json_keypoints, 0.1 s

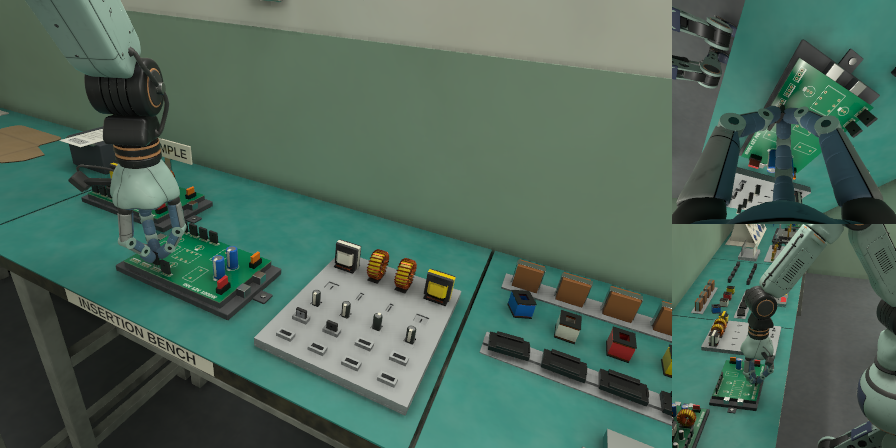R 383 156 44, 2 0 -100, 100 0 2, 2, tips 0 -13 146, 6 3 146, -7 3 146. Base. Camera -18 -348 432, 79 38 -48, 47 -88 6
{"arm": {"points": [381.0, 156.2, 163.6, 372.3, 156.2, 43.4, 394.5, 156.2, 43.8], "thumb": [0.0, -12.7, 146.5], "index": [6.1, 3.4, 146.0], "middle": [-6.8, 3.4, 145.8]}, "base": [0.0, 0.0, 0.000]}

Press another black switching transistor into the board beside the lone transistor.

{"arm": {"points": [381.1, 156.3, 162.5, 373.4, 156.2, 42.4, 393.4, 156.2, 42.8], "thumb": [0.0, -3.0, 141.5], "index": [0.1, -3.6, 141.8], "middle": [-0.6, -3.6, 141.4]}}
